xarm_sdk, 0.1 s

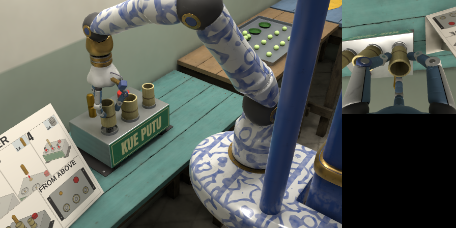R 465 182 938, -1 0 -100, 60 80 0, 40, tips 0 -26 146, 24 14 146, -25 15 146. Base. Camera -276 788 1573, 52 -63 -57, -77 -63 0
arm.set_servo_cartesian([464.8, 182.1, 937.7, -179.7, -0.7, 143.1])
arm.set_gripper_position(239)
arm.move_thumb(0.0, -26.4, 146.4)
arm.move_index(24.4, 14.3, 146.4)
arm.move_middle(-25.5, 14.6, 146.0)
base.move(0.0, 0.0, 0.0)

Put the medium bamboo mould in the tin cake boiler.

arm.set_servo_cartesian([464.5, 182.1, 925.4, -180.3, -1.1, 143.1])
arm.set_gripper_position(153)
arm.move_thumb(0.0, -13.0, 141.3)
arm.move_index(7.6, 4.8, 139.2)
arm.move_middle(-9.2, 5.0, 139.0)
base.move(0.0, -0.1, 0.0)
